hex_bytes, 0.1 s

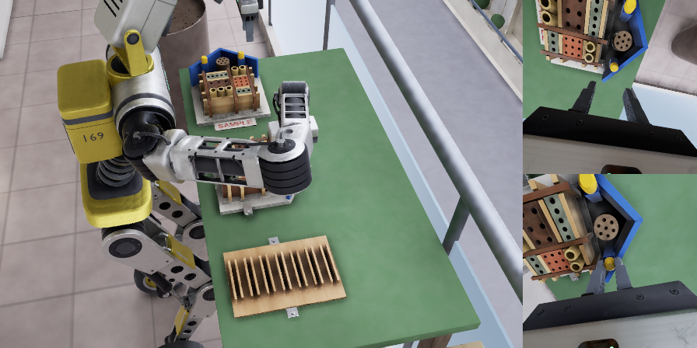R 59 1011 959, 0 100 0, 98 0 19, 18. L -53 940 1412, 1 100 0, -19 0 98, 49. Base. Camera 1112, -1 74 67, 100 2 0

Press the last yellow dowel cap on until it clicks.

80080080E800800800FFF8008008008008008008D8800800800
